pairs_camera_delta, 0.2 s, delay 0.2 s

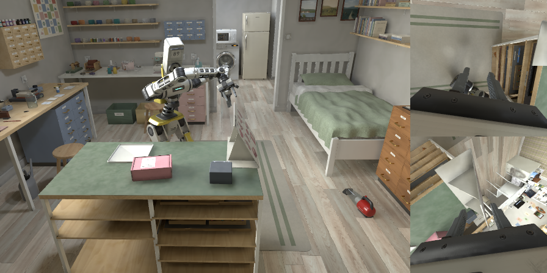R 178 -265 1962, 36 88 -30, 85 -44 -29, 54. L 191 -245 2263, 20 95 24, -28 29 -91, 41. Base. Camera 1704, -3 -91 -42

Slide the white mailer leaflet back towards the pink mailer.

R: position x=+7 y=+11 z=-4 rotation rx=+0.1 ry=+0.6 rz=+0.3 grip=-3 | L: position x=+0 y=+0 z=+0 | base forward=+0 left=+0 turn_left=+0.0
